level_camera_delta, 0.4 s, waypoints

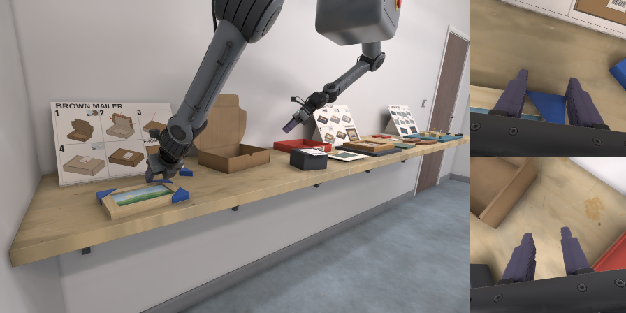R 267 138 1200, -69 72 4, 5 0 100, 36. L -250 247 732, -48 66 58, 77 -1 64, 52. Base. Camera 1179, 0 23 97, 100 -2 0

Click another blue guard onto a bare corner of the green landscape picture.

R500500500 L501511498502500502488 B500500500
